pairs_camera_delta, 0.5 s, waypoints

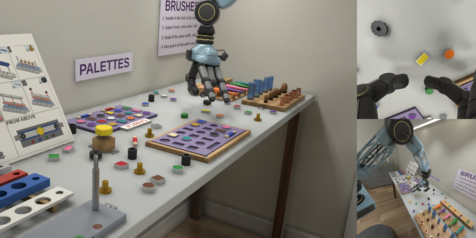R 72 -82 1409, -9 98 19, 48 21 -85, 27, tips 0 -26 158, 30 119 162, 0 24 160, -30 124 158. Camera 375, 6 -96 -29

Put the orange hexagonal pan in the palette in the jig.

position x=-66 y=-52 z=+184 rotation rx=-1.5 ry=+12.5 rz=+7.1 grip=-1 thumb thumb_x=+0 thumb_y=-1 thumb_z=+0 index index_x=+0 index_y=+3 index_z=-3 middle middle_x=+0 middle_y=-1 middle_z=+0 ring ring_x=+0 ring_y=+1 ring_z=-1
